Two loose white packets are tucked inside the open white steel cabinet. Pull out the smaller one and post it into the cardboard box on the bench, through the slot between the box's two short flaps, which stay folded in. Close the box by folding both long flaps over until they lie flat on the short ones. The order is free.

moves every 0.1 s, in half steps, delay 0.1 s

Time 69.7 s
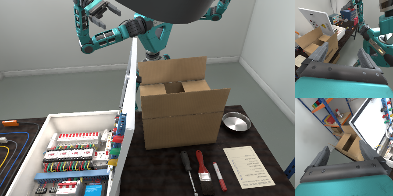C538 R457567480575538446435534432094e402616530 L584566553417532455458516589094e625606623

hold
R497508493503504503500
R494520480508510508500
R493532470512518511500
R489542460515524514500
R485548458517526516500
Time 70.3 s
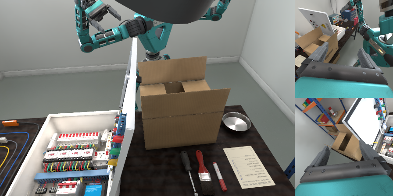C538 R456572475567546442426534441094e401614532 L584566553417532455458516589094e625606623

R486550456519526517500
R486548456517528514500
R484548455516530512500e498486501
R481550457516532510500e501486496
R481550457516532510500
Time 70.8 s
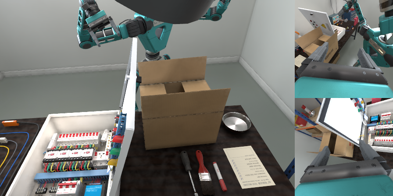C538 R451586463544564436410531469094e400609534 L584566554417532455458516589094e625606623

R483550459514532509500
R481550459513534507500
R479550458511534505500
R478552460512534503500
R478552462510534500500
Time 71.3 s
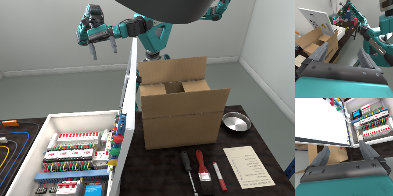C538 R446600451519574436404527503094e400604533 L584566553417532455458516589094e625606624

R480552462508534500500
R480554464509536498500e506492483
R478554464509536496500e506496481
R478554464509534496500e506496481
R479556466508534494500e509494478
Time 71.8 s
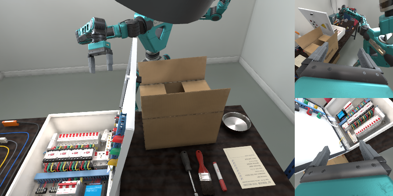C538 R440615441499580440411527537094e401601529 L584566553417532455458516589094e625606623

R481556469508534492500e509494479
R481558469508534492500e509500478
R481558469509534490500
R483558469507534489500
R484560472507532487500
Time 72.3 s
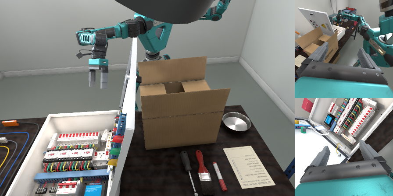C538 R434631432488585449431530566094e404600522 L584566553417532455458516589094e625606623

R486562474509532486500
R487564474510532484500
R489566475510530484500
R491568475512528484500
R495570476512528482500
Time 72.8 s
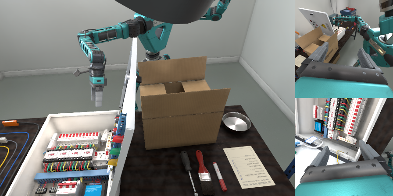C538 R430649425487591461458531585094e408600515 L584566553417532455458516589094e625606623

R498572475513528480500
R500574475515526481500
R503576476516526483500
R505576477514524483500
R505562481511520486500
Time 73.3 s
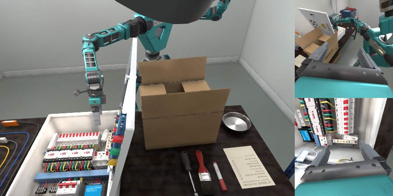C538 R431670418496597477487522597094e417602503 L584566553417532455458516589094e625606623

R501544486509516490500
R500526492505510495500
hold
hold
R500504500500500500500
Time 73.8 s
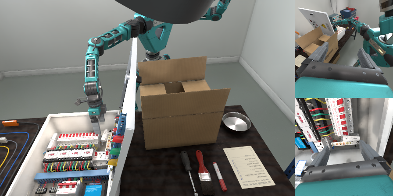C538 R431678415500598483498517598094e425605496 L584566553417532455458516589094e625606623

R501524504504500499500
R500548510510500500500
R499560512512500501500
R501562513510500500500
R500554510
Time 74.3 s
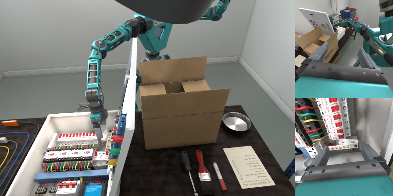C538 R431689417500599490498510599094e430608492 L584566553417532455458516589094e625606623

R499544506502500500500
R499538504
R500534500
R500530500
R502528500
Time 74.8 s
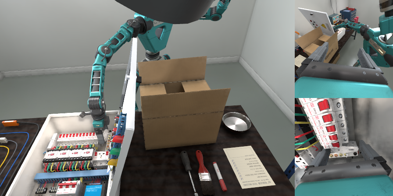C538 R431700418500600491498509600094e436614490 L584566553417532455458516589094e625606623

R500516500
hold
hold
R500500500500500500460
R500500500500500500460
R500500500500500500460
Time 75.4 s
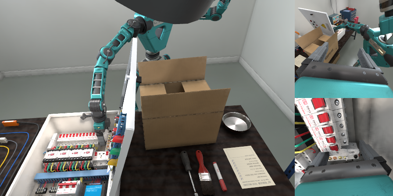C538 R431703418500600491498509600094e438616489 L584566553417532455458516589094e625606623

R500500500500500500460
hold
hold
hold
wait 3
R500476510
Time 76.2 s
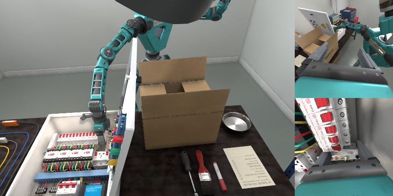C538 R431703417500599490498510599077e438616489 L584566553417532455458516589094e625606623

R500450508
R499420506
R500406500
R499400496
R499394498498500500500
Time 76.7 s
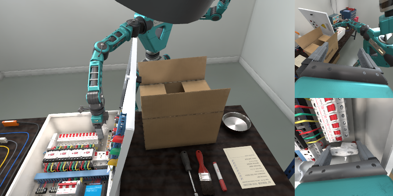C538 R431688418500600491498509600077e431608492 L584566554417532455458516589094e625606623

R500394500
R500402498
R500422498
R500446498500500500500
R500472500
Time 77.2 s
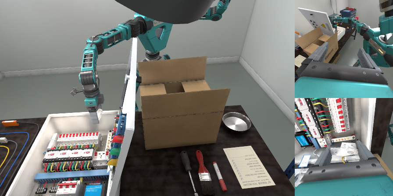C538 R431662417500600490498510599077e425603496 L584566553417532455458516589094e625606623

hold
hold
hold
R506476512491504504500
R513450524482508508500
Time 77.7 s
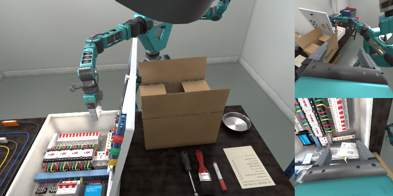C538 R431658418499599489499511599077e424603496 L584566553417532455458516589094e625606623

R518428537477510509500
R520418548475510509500
R524416557474510506500
R526420566472510504500
R526426572476508498500e460508558
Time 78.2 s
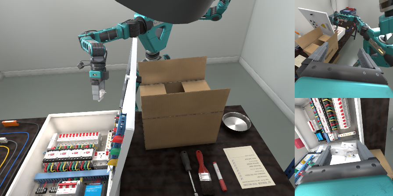C538 R436637430490594466506534594077e411601511 L584566553417532455458516589094e625606623

R530432575479504493500e469514554
R535436578480502487500e474514551
R539440581484500482500e476516550
R547444581487494474500e482524543
R554448578491492469500
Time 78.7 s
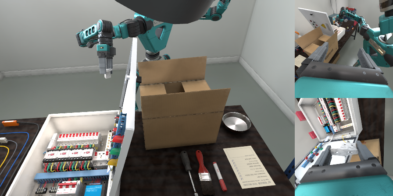C538 R446619451498586448514551585077e402604526 L584566554417532455458516589094e625606623

R560452567493488468500
R565456554496486466500
R573460540496482464500
R580464527498480465500e508518481
R591470513499478467500e514510466
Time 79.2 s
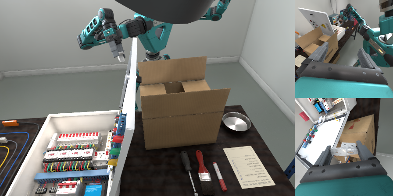C538 R463607466530577444520552583077e400610531 L584566553417532455458516589094e625606623

R601480499499478471500e518498459
R606496488497478479500e518490457
R606512477497480485500e521480454
R601530470499482496500e530476443
R594544468499484504500
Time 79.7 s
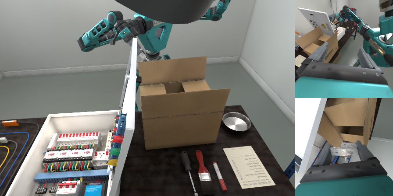C538 R491606463555568452514549586077e405609520 L584566553417532455458516589094e625606623

R588554465499486512500
R582560464499488520500
R575562460500488527500
R569562459501488531500
R559558458504490536500
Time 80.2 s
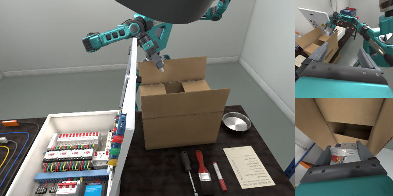C538 R514621453548577459494550587077e419602501 L584566553417532455458516589094e625606623

R551550458504490536500
R542542459506490536500e592486449
R534534459506490536500e588484459
R530524458506492534500
R526522461507492532500
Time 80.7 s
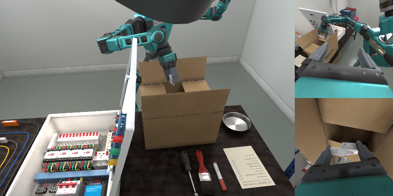C538 R526633442523592468470538588077e443598485 L584566553417532455458516589094e625606623

R517516469504494526500
R511508478502496517500
R507502489502498509500
hold
hold
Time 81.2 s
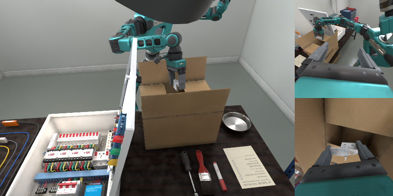C538 R530636435507596472461528588077e460596481 L584566553417532455458516589094e625606624

hold
R500522500504500501500
R502546499510500502500
R504566499516500504500
R506574499518498504500
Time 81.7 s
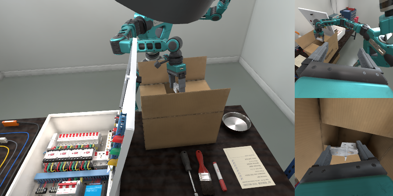C538 R530643435506597477461523589077e461598480 L584566553417532455458516589094e625606624

R505576497514500503500
R503572497510500502500
R503566497508500502500
R503560495
R501550494
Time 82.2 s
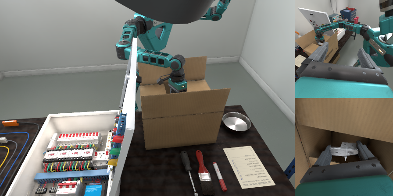C538 R531663434504599488460512591077e466605480 L584566553417532455458516589094e625606624

R501538496500500500517
R500520498
hold
hold
hold
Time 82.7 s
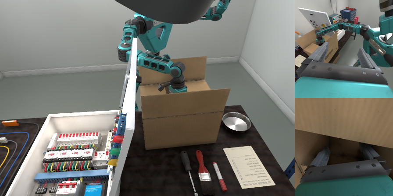C538 R531670434504599488460512591094e468608480 L584566553417532455458516589094e625606624

hold
hold
hold
R500474502
R499444506
R498418510e490464498
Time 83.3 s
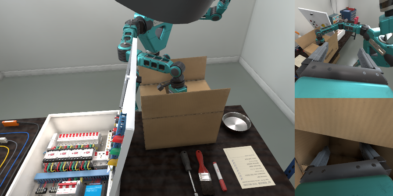C538 R531668434504599488460512591094e467607480 L584566553417532455458516589094e625606624

R498404510498500501487
R499398498492500500500
R500398482484500496462
R504404464476500497500
R507406452468500495460
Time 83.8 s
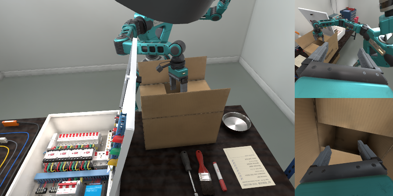C538 R531642433505598482460519590080e465598480 L584566553417532455458516589094e625606623

R508408446464500494460
R507410442464500494460
R509414436464500494460
R510424429466500496460
R510450412474502498465
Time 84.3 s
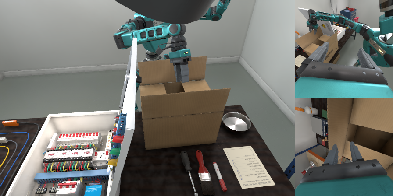C538 R533617418509587452462548579035e467590481 L584566553417532455458516589094e625606623

R511480402482502500500
R509508408487500501500
R508524420
R505544435
R505566452
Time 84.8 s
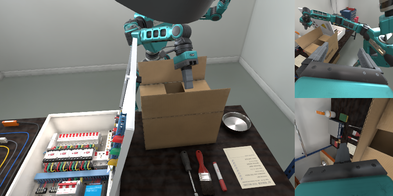C538 R535612394509579439462559571000e483588482 L584566553417532455458516589094e625606623

R504576474500500498500
R500574500502500499500
R496550528502500499500
R495516556502500499500
R493496572502500499500e415494493
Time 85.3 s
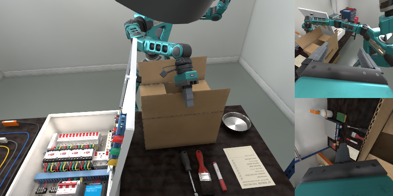C538 R535629391510579440463559572000e484596481 L584566553417532455458516589094e625606623

R492494580502500499500
R493502583504498499500
R494512581504498499500
R494524577504500499500
R495536573504500499500
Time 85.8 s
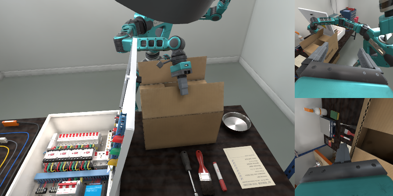C538 R534629412511580441463558572000e464596480 L584566553417532455458516589094e625606623

R495548567504500499500
R495558556504500499500
R496560544
R497558532
R499554522502498499500
